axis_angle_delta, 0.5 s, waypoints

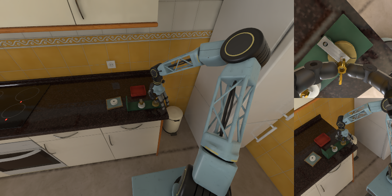R 697 1 62, 1 0 -100, -77 -64 0, 10, tips 0 -20 157, 30 95 176, 0 14 159, -30 95 176. Camera 21 190 764, 71 -12 -70, -17 -99 0

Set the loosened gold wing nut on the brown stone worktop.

position: -3.4 -0.1 -1.0; rotation: -0.13 0.10 0.99 25.5; gripper: 0.0; thumb: 0.0 0.4 -0.2; index: 0.0 0.0 0.0; middle: 0.0 -0.8 -0.4; ring: 0.0 0.0 0.0
